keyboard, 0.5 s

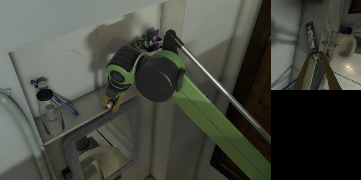R -88 580 626, -24 90 38, 85 38 -36, 23. Camera 2328, 0 63 77, 100 0 0

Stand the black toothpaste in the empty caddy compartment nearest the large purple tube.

> d1 x15
